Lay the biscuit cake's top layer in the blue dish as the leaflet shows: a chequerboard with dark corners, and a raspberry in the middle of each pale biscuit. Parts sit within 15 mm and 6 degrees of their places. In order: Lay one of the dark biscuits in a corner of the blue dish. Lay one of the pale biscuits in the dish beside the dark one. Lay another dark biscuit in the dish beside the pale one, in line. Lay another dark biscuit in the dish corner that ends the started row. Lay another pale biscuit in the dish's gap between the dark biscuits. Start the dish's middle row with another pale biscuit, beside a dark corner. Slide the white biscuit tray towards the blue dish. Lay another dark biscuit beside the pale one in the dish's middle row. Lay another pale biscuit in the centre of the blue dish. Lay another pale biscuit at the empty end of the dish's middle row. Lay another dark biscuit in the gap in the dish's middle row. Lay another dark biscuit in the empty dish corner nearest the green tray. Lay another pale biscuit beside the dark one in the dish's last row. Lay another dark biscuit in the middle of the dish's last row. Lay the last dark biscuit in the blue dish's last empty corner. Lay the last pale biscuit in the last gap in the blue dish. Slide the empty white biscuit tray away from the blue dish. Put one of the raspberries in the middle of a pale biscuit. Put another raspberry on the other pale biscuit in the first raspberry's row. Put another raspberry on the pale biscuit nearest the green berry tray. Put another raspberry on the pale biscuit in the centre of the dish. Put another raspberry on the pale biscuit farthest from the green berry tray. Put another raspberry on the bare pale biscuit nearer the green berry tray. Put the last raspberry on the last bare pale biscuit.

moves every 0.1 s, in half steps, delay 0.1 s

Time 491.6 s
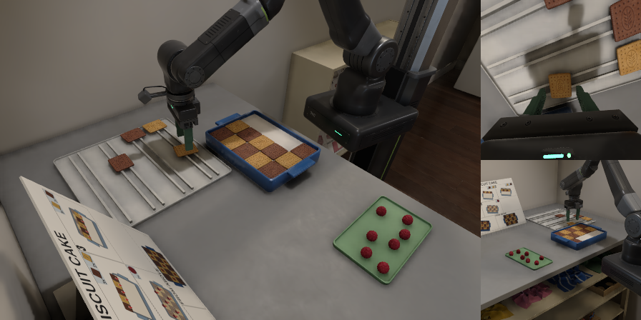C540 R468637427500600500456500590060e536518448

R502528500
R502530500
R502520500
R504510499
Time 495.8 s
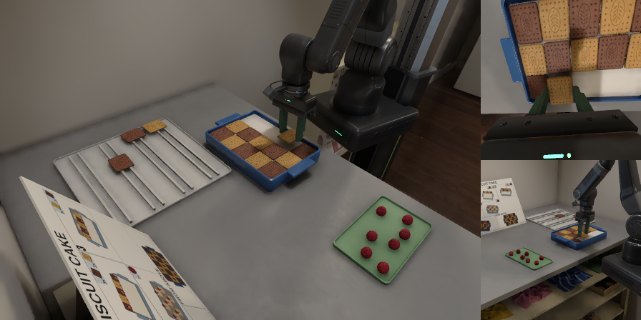C540 R542632431505600495434507574047e578492456

hold
hold
R504510499498500500500
R504520499498500498500
R502522500
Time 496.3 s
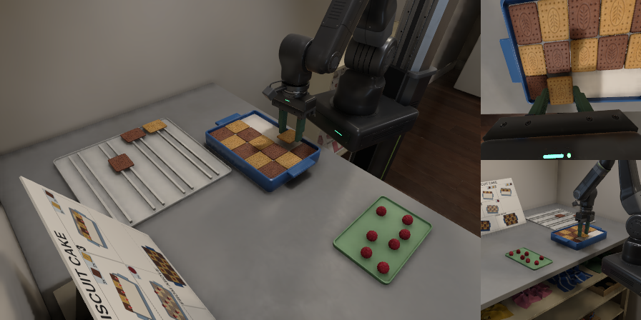C540 R542634431505600494434508574047e576493455

R500518500
R502510502
hold
hold
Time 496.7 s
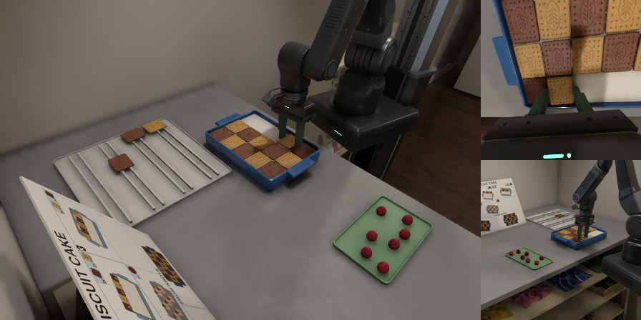C540 R542637431506600494434508574047e574495452

hold
R500498500500500500506
hold
hold
hold
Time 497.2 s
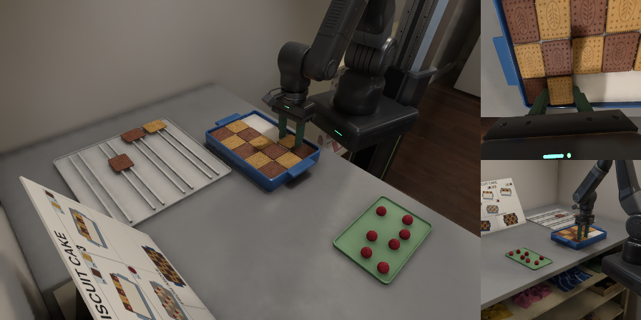C540 R542637431506600494434508574047e574494453

hold
hold
hold
R502500502
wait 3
R498480500
R488460500500504500507
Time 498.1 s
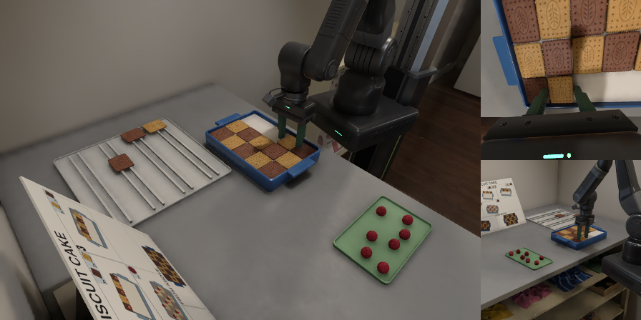C540 R542637431506600494434508574053e575494454

R448454493500522502500
R405462484502540502500
R380478479502550500500
R372490478502556502500
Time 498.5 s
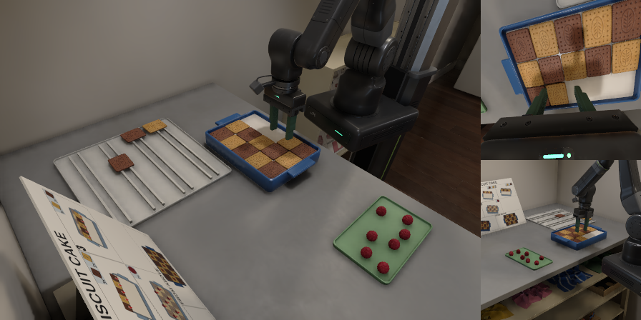C540 R528628429504600494450507586060e571494456

R370496479502560502500
R369500477504560501500
R370504479504558501500
R372506478502558502500
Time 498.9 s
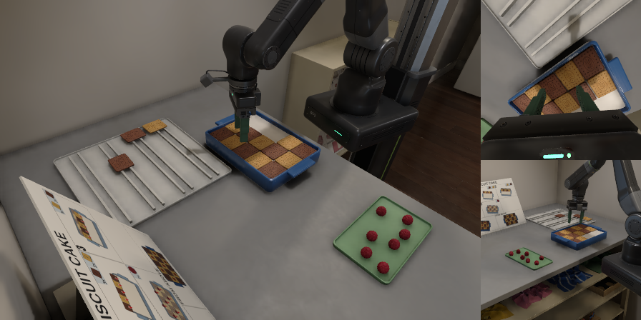C540 R500627424501600495491505600060e556503451

R372508478502558502500
R372510478502558502500
R372512478502556502500
R373514478502554500500
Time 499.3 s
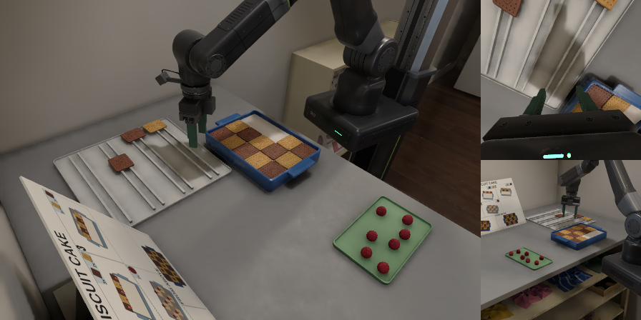C540 R471629419500600497534503594060e539517446

R373516478502552500500
R376518480502548500500
R382518481502542500500
R390518480500534502500
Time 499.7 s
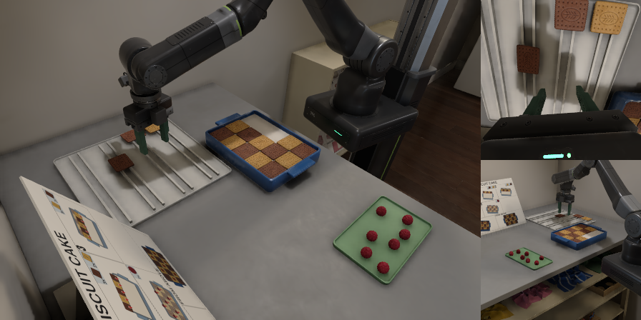C540 R444633414501600500567500575060e522540441

R415516484500522502500
R444512490500512502500
R473506494
R492502497
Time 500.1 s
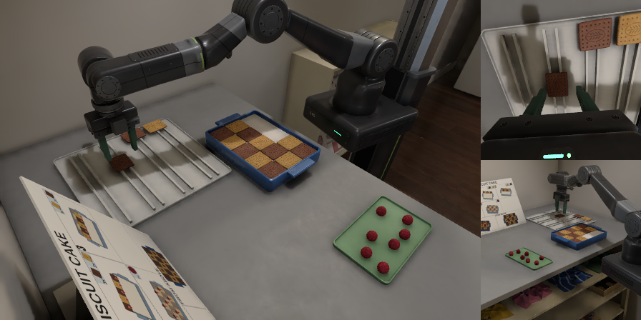C540 R428637411500600501577499564060e514558439

hold
hold
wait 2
R504496501
hold
